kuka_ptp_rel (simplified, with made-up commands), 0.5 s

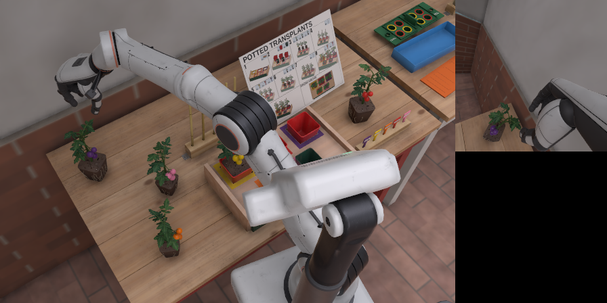R joints -25 41 64 10 45 -46, 755 407 1111, 5 4 -100, 69 73 6, 27, tips 21 33 177, 21 101 178, 9 62 105, -14 57 93, -30 55 85. Torso joints 595. Base. Camera -211 353 2119, 54 -22 -82, -37 -93 0

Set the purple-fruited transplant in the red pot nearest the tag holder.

PTP_REL {A1 3.71, A2 13.38, A3 -20.73, A4 -0.04, A5 12.46, A6 -11.32}
GRIP(26.8)
